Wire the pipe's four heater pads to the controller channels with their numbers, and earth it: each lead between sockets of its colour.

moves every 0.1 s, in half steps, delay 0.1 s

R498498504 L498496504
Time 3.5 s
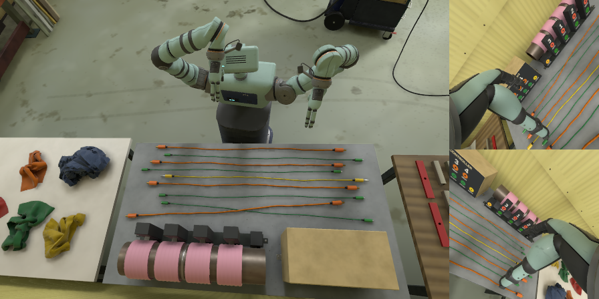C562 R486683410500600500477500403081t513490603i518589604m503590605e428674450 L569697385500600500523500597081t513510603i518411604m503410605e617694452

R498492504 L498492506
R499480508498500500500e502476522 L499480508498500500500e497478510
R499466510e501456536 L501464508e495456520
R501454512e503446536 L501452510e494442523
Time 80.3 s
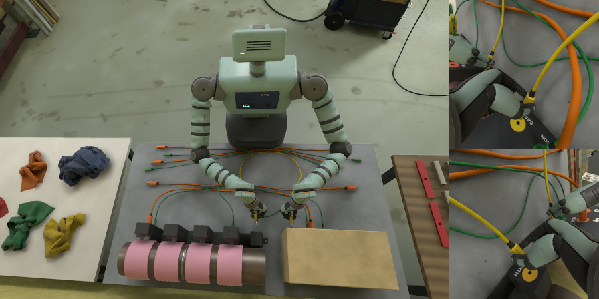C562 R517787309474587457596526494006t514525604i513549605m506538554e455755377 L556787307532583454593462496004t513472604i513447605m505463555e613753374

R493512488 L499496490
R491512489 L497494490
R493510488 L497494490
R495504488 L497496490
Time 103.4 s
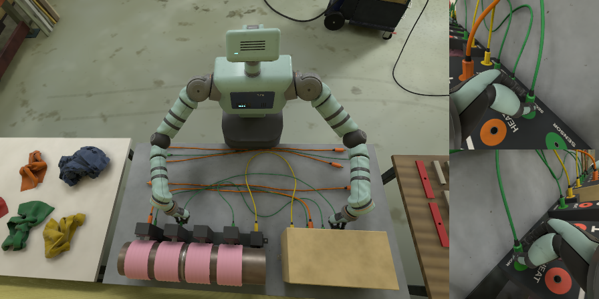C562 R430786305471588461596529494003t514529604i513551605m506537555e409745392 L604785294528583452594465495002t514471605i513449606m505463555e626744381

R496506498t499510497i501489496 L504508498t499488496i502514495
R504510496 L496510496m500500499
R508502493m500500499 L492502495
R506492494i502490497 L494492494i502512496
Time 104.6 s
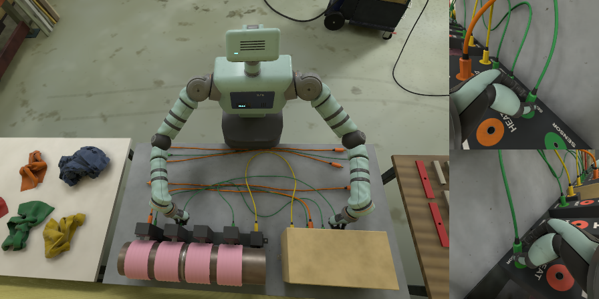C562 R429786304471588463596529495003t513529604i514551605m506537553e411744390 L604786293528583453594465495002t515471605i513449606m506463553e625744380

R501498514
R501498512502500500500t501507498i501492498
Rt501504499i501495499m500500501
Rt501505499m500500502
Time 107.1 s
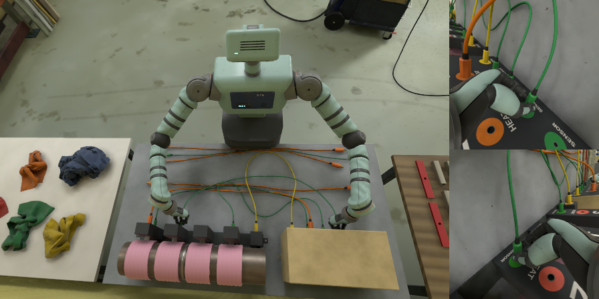C562 R430784304475584452596529502003t513529605i514551606m506537555e409745393 L604786293528583453594465495002t513471605i513450606m506463553e625744380

R496510500
R504510498t500506498i500493498
R508500497t501507498i501492498
R508492495t500506498i500493498
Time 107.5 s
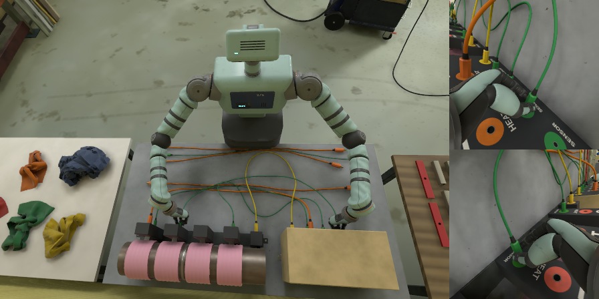C562 R429786304475584452596530501003t514529605i513551606m506537556e409746393 L604786293528583453594465495002t513471605i513450606m506463553e625744380

R502492494t499507498m500500499
R498496494t498508497i501491497
Rt498509497i502490496m500500498
R498498496t498510497i502489496
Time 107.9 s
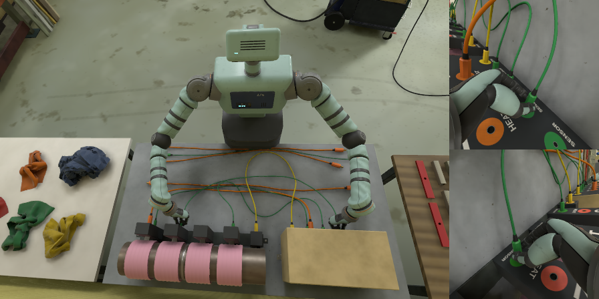C562 R429785303475584452596530501002t515529604i513551606m506537555e410745392 L604786293528583453594465495002t512471605i513450606m506463553e625744380

Ri502488496
hold
R498500496t498512496i502486495 L500496494498502500500t498485494i502515494
R497500490500494500500t499520492i504479491 L501494490498506500500t500477491i504522490
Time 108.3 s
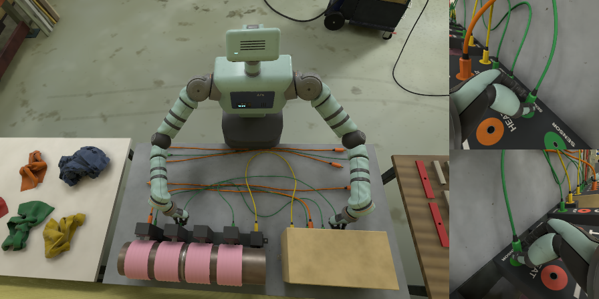C562 R429785303475584452596530502002t515530604i513551605m506537554e410745392 L604786293528583452594465494002t512471605i513450606m506463553e625744380

R497500484500488502500t499522490i504476489 L501492486500508498500t500475489i505525488
R499500484501492516500t499522490 L497494482499506484500
R503500484500498526500 L493498482498502474500
R499500486498500504500t497521491m500501499 L497498484498500494500
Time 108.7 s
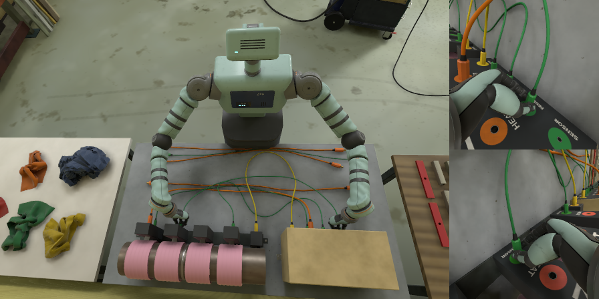C562 R429785302471582451593537507001t516531604i514551605m506537554e411744389 L604786292532581451590458490001t513470605i513450606m506463553e624743378

R493500488499500478500 L505496486499500522500
R491500491498500466500 L507496487502500536500
R491500491498500468500 L507496487500498534500
R497500490499500492500 L503496488498498506500
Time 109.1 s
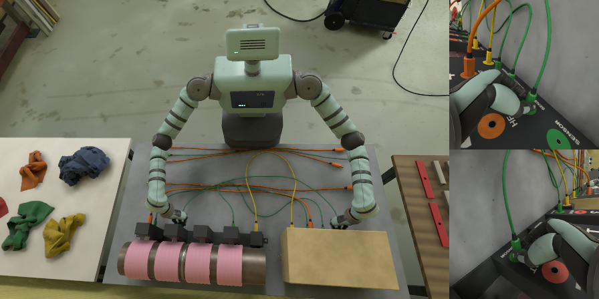C562 R429785301484585450597523507001t516531604i515551606m506538553e411744390 L604786291520585452596472490001t514470604i513450606m506463553e623743378

R503500490501500522500 L497496488497500478500
R507500487500500536500 L493496488496500464500
R507500487500500532500 L493496488498500468500
R501500490500500506500t495520491i503475488 L497496488500500494500t497477489i505526487
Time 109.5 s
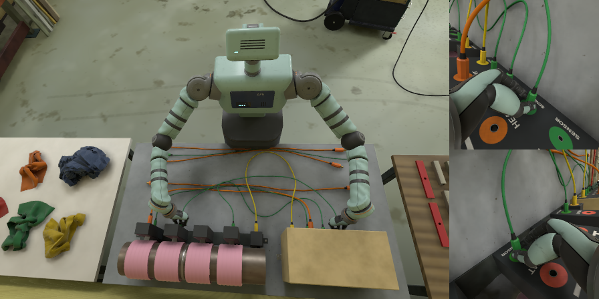C562 R429785301471582451593537507001t517531604i515551606m506538553e412744389 L604786291533581451590458490001t515470604i513450606m506463553e623743378

R495498490499500480500 L503494488499500520500
R496498494499500480500 L504496494499500520500
R498500500 L502496500
hold
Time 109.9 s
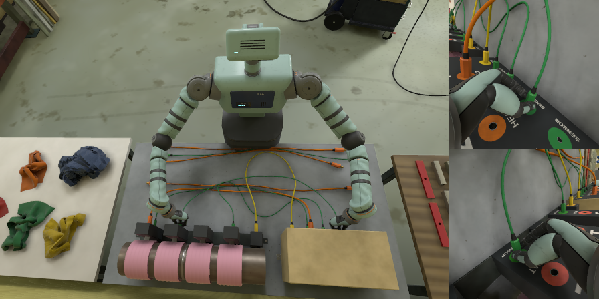C562 R429786301477584451595530507001t515531604i514551605m506538553e411744389 L604786291526583451593465490001t514469604i513449606m506463553e623743378

hold
R500498498
Lt497477490i505527487
Rt497516494i503481492 Lt498483493i504521491
R500498498t499506498i501493498 L500496498t499494498i501507498
R500498500t500499500i500501500 L500496500t500501500i500499500
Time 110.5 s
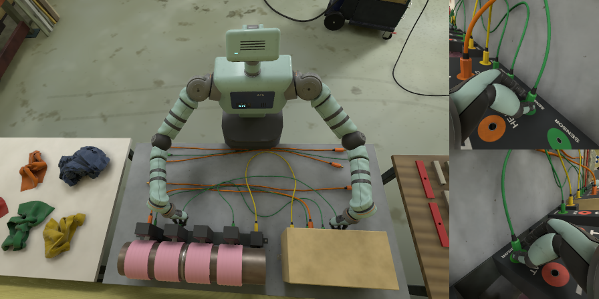C562 R429786301477584451595530507002t515530604i514551605m506538553e411744390 L604786291526583451593465490001t513470604i513449606m506463553e624743379

R500490502t500499500 L500490502t500501500i500499500
R498480506t500498500i500502500 L502484506500498500500t500502500i500498500
R497468514498504500500t500498500i500502500 L503478516500496500500t500502500i500498500
R495460522498510498500t500494500i500505500m500499501 L506474526498492502500t500506500i500496499m500500501
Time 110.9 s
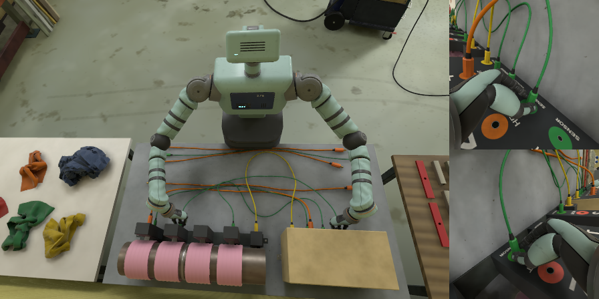C562 R429783302477584451595530506005t515528604i514553606m506538553e410744391 L605785291527583451593465491005t514472604i513445606m506463553e625743379

R492458529498518498500t499488500i500510500m500499504 L508474530498484502500t499511500i500491499m500501504
R488460531496524496500t498488500i499510500m499500505 L510478531500476504500t499513500i500490499
R484462537494530496500m499500505 L512480533500472504500m500500505
R481462541494534496500t499495500m499500505 L514480535498470504500m500500505
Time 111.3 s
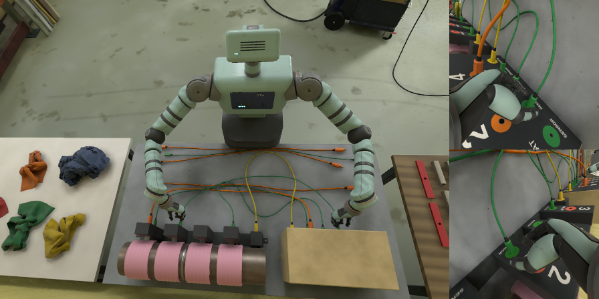C562 R426775308471583452596528491020t514518604i513563606m505538556e403742397 L607780298532583455594467505019t513482604i513437605m506464557e631742385

R475466544494534494500m500499504 L515482539498468504500m500500505
R471472546496534494500m500499504 L517486541498466502500
R469476548496534496500e473492552 L519488539498466502500
R467478548494534496500 L519488539496468504500
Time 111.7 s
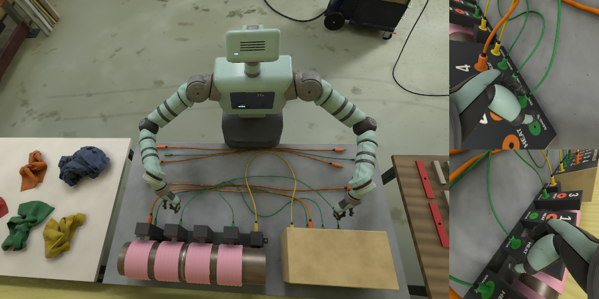C562 R420768318462582458590524464024t513514604i513564606m505536562e395739409 L611777306540583463591469529024t513486604i513435605m506464562e638740394

R465482548494536496500 L519490541496468504500
R465486548494536496500 L519492541496468502500e519498539
R465492548494534496500 L521496539496468502500
R463496549496534496500 L523496539494466502500
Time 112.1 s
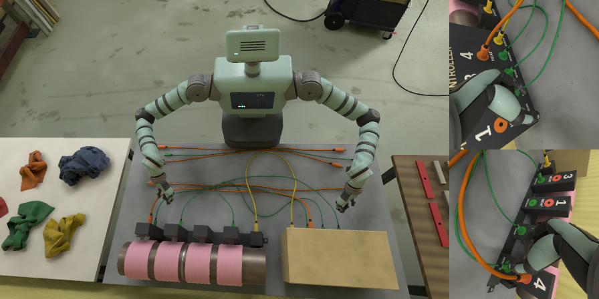C562 R412765329453581465578519440024t513514604i513565606m505536562e390736422 L615775315547583471581473551024t513486604i513435605m506464562e643738403

R463498549496536496500 L523498539492468503500
R463502549494536496500e497504550 L521500539494468502500
R463506547494534496500 L521500539494466502500
R463510547494534496500 L521504539492466501500
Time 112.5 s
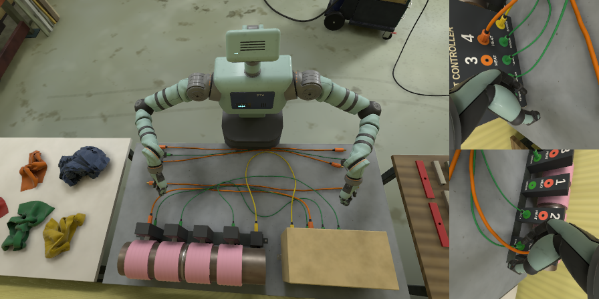C562 R404766339448582475560513421024t513514604i513565606m505536562e388735434 L620775324551583479566477571024t513486604i513435605m506464562e647737412

R463516545494536496500 L523508541490468501500
R465520542494536496500 L523508539490468503500
R467526540496536496500 L523510537490468503500
R469532538496536496500 L521514537490468503500e491530539
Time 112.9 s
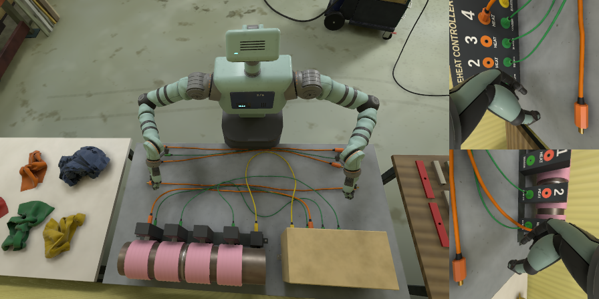C562 R396770349446583485536508407024t513514604i513565606m505536562e389738445 L625778332554583486546484587024t513486604i513435605m506464562e648739421

R472538534494536498500 L520518535488466503500
R474542530494534498500 L520520533488466503500
R480546523494532496500 L516524527488470505500
R487546517496532496500 L513528521490472505500
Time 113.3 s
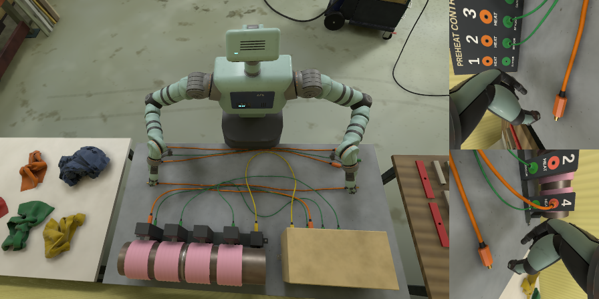C562 R389779356445584496511503401024t513514604i513565606m505536562e394746451 L629782340554584493523493597024t513486604i513435605m506464562e645746430

R495540508496528498500 L509528513492476503500
R498532502496520498500 L504524506492480503500
R500518502498512498500 L500512502496488500500
R500504502500504500500
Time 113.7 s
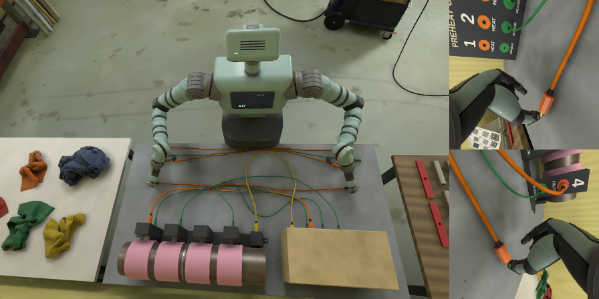C562 R388788358448585504492500400024t513514604i513565606m505536562e400755452 L631788342553585497506500600024t513486604i513435605m506464562e641754434

hold
hold
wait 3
L502496500
hold
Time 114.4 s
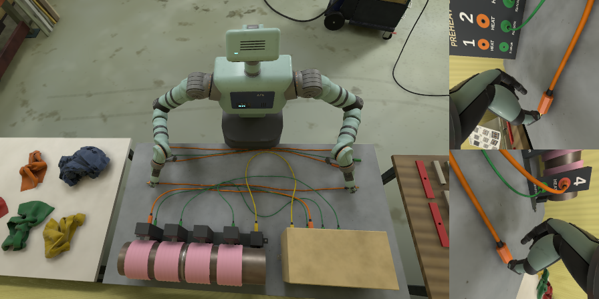C562 R388789358447585504491500400024t513514604i513565606m505536562e400756452 L631788342553585497506500600024t513486604i513435605m506464562e640755433

L500498502
hold
hold
R496512502t500505500i500494500 L498512504498494500500t500495500i500504500
R494526504500498500500 L496526506498490500500
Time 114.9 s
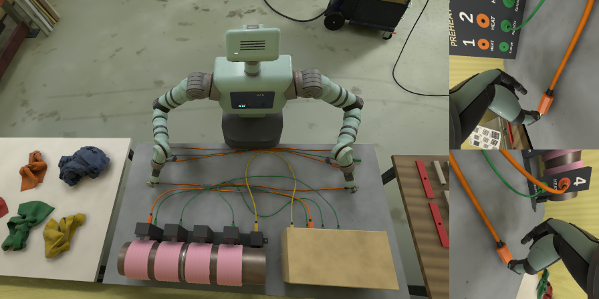C562 R388789358447585504491500400024t513514604i513565606m505536562e400756452 L631789342553585497505500600024t513486604i513435605m506464562e640755433

R498528504500496500500t500505500i500494500 L496528506500492500500t500495500i500504500
R500524504t500504500i500493500 L498524504500494500500t500496500i500504500
R500518502t500504500i500493500 L498520502t500496500i500504500
R500514502i500493500 L500514502t500496500i500504500
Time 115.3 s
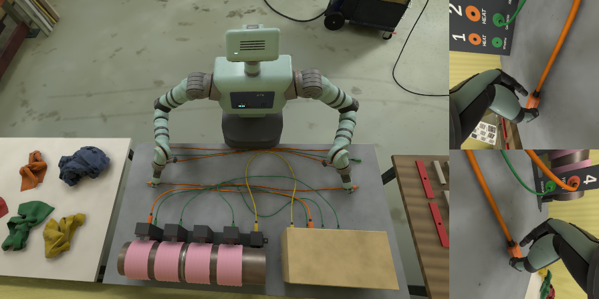C562 R388795359447585504493500400014t513520604i513557606m505536562e401757453 L630795343553585500499500600016t513480604i513440605m506464562e637759434

R500506502t499504500i500493499 L500508502t500496500i500504500
R500500502t500504500i501493500 Lt500496500i500504500
Rt499500500i500498500 Lt500496500i500504500
Rt500505499i501493498m500500499 Lt500496500i500504500
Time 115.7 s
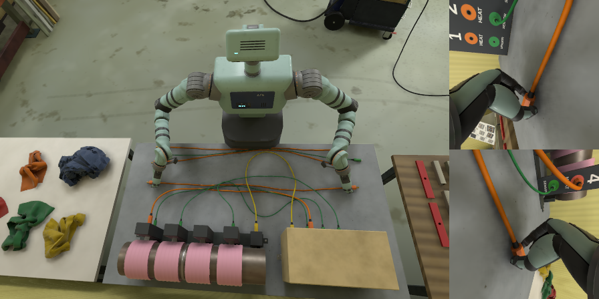C562 R387797359447585504493500400009t513522605i513551606m505536562e402758453 L630797343553585500499500600009t513476604i513445605m506464562e636760434

Rt501511497i502488495m500500497 Lt500496500i500504500
Rt502516495i503485493 Lt500496499i500504499
Ri503486494m500500497 Lt501490497i502509497m500500498
R502486500t502517495i503485495m500500497 L500492500t501486495i502514495m500500497
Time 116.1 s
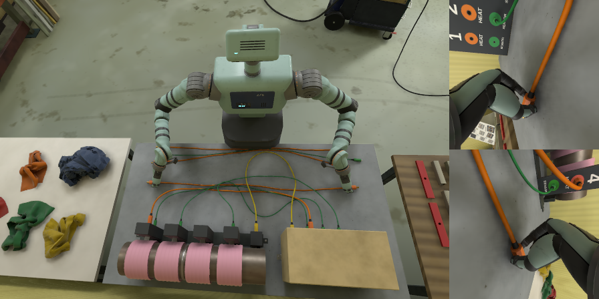C562 R387797359447585504493500400007t513523604i514549605m505537560e402758453 L630797343553585500499500600007t513475605i513446605m506464562e636760434

R504468500i502485495 L500482500
R510454499500494502500t502515495m500500497 L498472500502504500500t501485495i502514495m500500497
R518446497502488502500 L496466498504512500500m500500497
R532440492504482502500 L492462497506520498500
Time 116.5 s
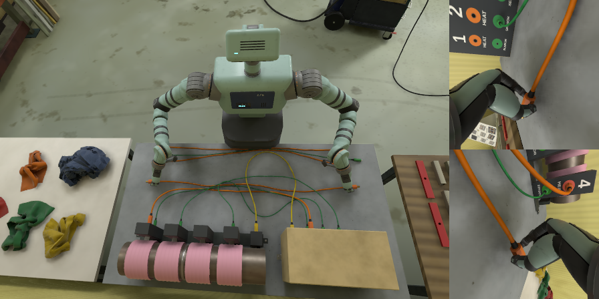C562 R389790358447584502496500400007t513524604i514550606m505537557e401756453 L630793343553585500502499600006t513473604i513447605m506463559e637759434

R545438487506474502500t503515496i502484494m500500498 L485460493510526497500m500500497
R557442482506470502500 L479458489512532499500
R567448477506468502500 L477460486512534499500
R572456475506468502500m500501498 L473462484510534499500m500500498
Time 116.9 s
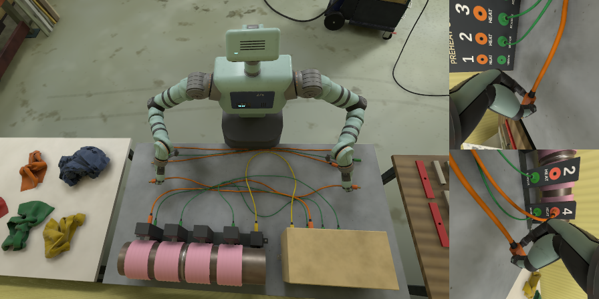C562 R400777354445584495516505401007t513523604i516550606m505537555e396750449 L626785341554584494523492597006t513473604i513447605m506463555e642751431

R574462475506468500500 L471464482510534499500
R576468475506466500500 L469466480510534499500
R578472473506466502500 L468470478510534499500m500499499
R580476473506468502500t505516495e506500433 L466474478510534499500
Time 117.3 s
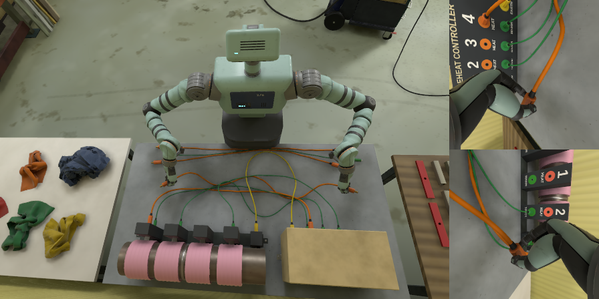C562 R417770348447583485540510409008t512523604i516549606m505538553e393746438 L619778336553584487547484587006t513473604i513447605m506463554e646743424

R582478472506468502500e511506431 L464474476508536501500
R582482470506466500500e515504429 L464476474508536501500
R582484468506466500500e521504428 L466478474508536499500
R582486468506466502500t507516496e527506426 L464482474506536502500
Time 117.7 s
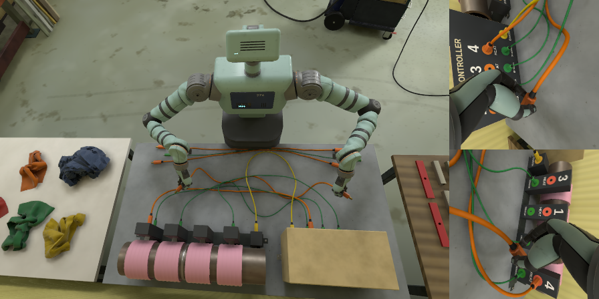C562 R435766341450583476562515423007t512524604i516549606m505538553e395746422 L612773329549585479569478569006t512473604i513447605m506462553e647738415

R582490468506466502500e531506428 L462482472504534502500
R582492468506466500500e537506429 L464484472504534500500
R582492466506466500500e541506431 L466486470504536500500
R582496466506466500500e548504433 L466488468504536500500
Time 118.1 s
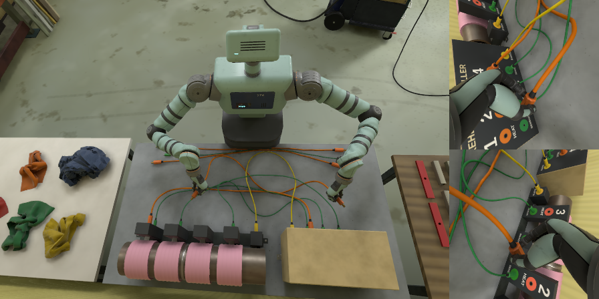C562 R454765333456584468579520442008t515523605i516549606m505538553e402747406 L603770323542586470585475547006t512473604i513447605m506462553e645737406

R582498464506466502500e552504434 L466490468504536500500
R580500461506466502500e556502438 L466490468502536500500
R580502461506466502500e558500442 L468492466502536500500
R576502461506468502500e560498446 L472494466500534500500
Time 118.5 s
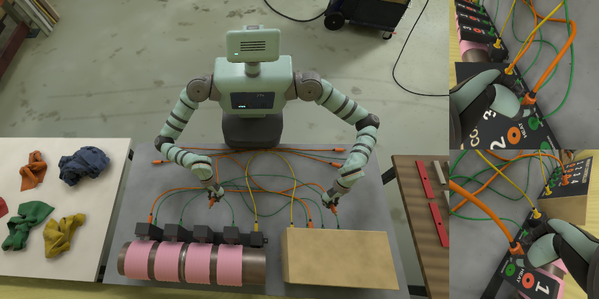C562 R472765323464585462591524466008t516523605i516549606m505538553e413748391 L596769314532587462594474521006t512473604i513447605m506462553e640738396

R569506457506468500500 L474496466500532500500
R559508460504472500500 L476498468500530498500
R547510461502476500500 L482500471500526498500
R532510466502484500500 L488502477500516498500
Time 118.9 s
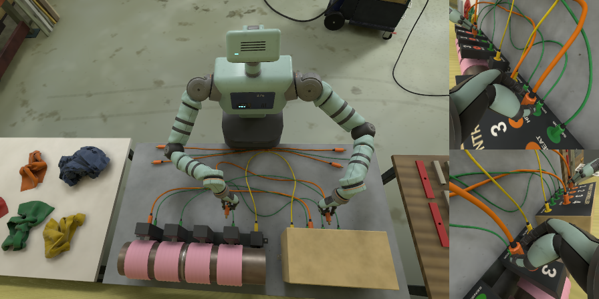C562 R487768314471586459596526489008t516523605i516549606m505538553e426747380 L590769306523587456596473498006t512473604i513447605m506462553e634739387

R516510471 L493500480500508500500
R507508480 L495498490
L498498498t503486495m500500499
hold
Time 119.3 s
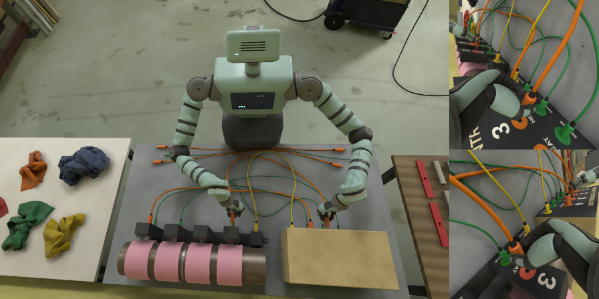C562 R491770308473587458596527494008t516523605i516549606m505538553e433746375 L589770302520587455596473492006t512473604i513447605m506462553e630739383

hold
R498496502500498500500
hold
hold
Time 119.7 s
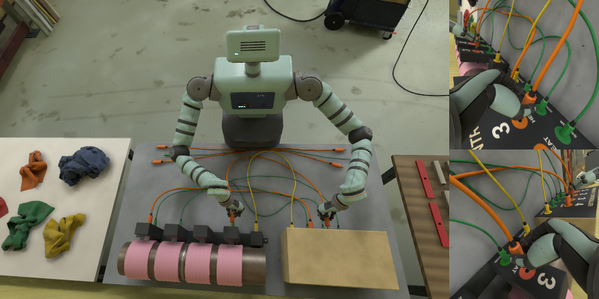C562 R491770308474587458596527495008t516523605i516549606m505538553e433746375 L589770302521587455596473492006t514473604i513447605m506462552e630739382

R498498496 L498498498
R499496490 L496498494
R499496490 L495498492
R499496490 L497498490t500486496
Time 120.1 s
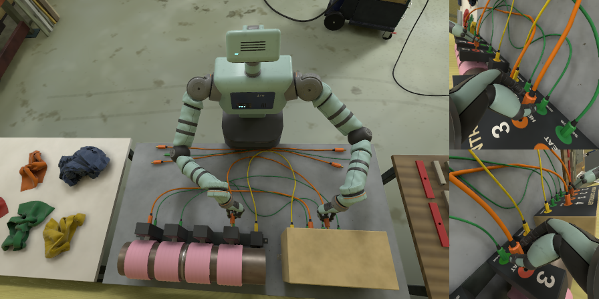C562 R492770306474587458596526495008t517523605i516549606m505538553e434745375 L588770301521587455596473492006t514473604i513447605m506462552e630739382

R497496490 L497498490
R497496492 L497496492
R498496494500502498500 L498494494
R500496494 L500494496502502498500
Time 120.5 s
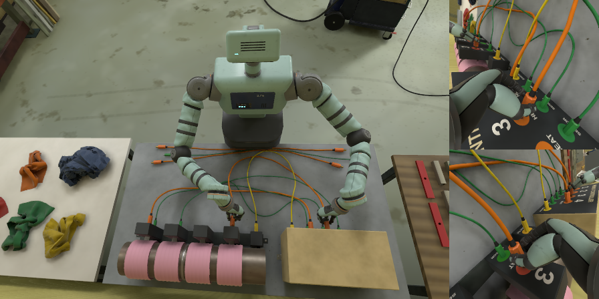C562 R491770303474587458596526495008t517523605i516549606m505538553e435744374 L588771298520587455596473492006t514473604i513447605m506462552e628739380

R500496494498502500500 L500494494504502498500
R497498492 L499496492504502500500
R495498490t500516495 L499496490
R495498488 L499498490
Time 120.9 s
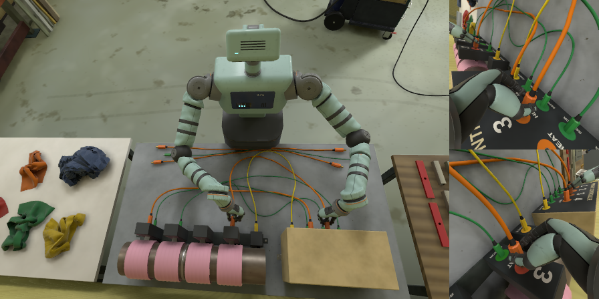C562 R492770302474587458596526493008t519523605i516549606m505538553e436744373 L588770297520588457596473490006t515473604i513447605m506462552e626738378

L499498492
hold
L498496498t498487495
Rt498515495
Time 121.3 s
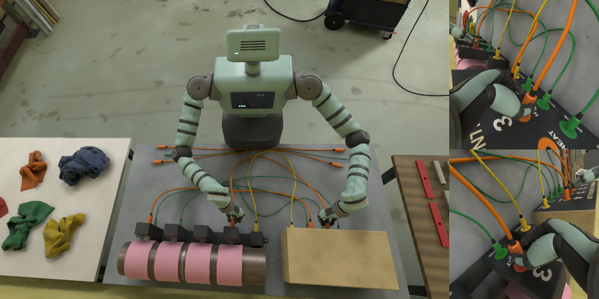C562 R492770301474587458596526493007t518524605i516550606m505538553e436744373 L589770296520588457596473490006t514473604i513447605m506462552e626738377

Rt498516495i500483493 Lt498486495i502516495
R493498492t499525490i502475488 L500496494500498500500t500478491i504524490m500500501
R489498487500496500500t500529487i503472484 L499496488500496500500t501473488i505527487
R491498485501496512500i505472485 L497498484497496488500i505528487
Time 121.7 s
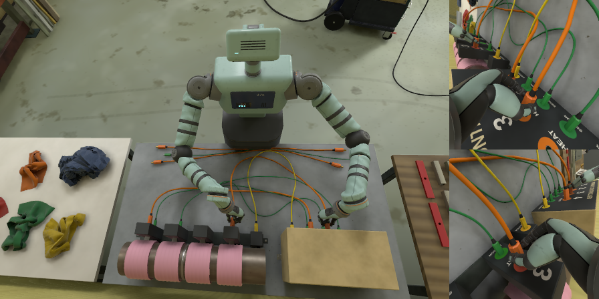C562 R491770301474587458596526494007t518524604i514550606m505538553e437744373 L589770296521588457596473491005t514473604i513447605m506462553e625738377

R495500482500498528500 L493498484496498474500
R495500484499500514500t498527489 L497498484499498488500
R489500485499502484500 L503498486501498516500
R485500487498502468500 L505498488502498532500
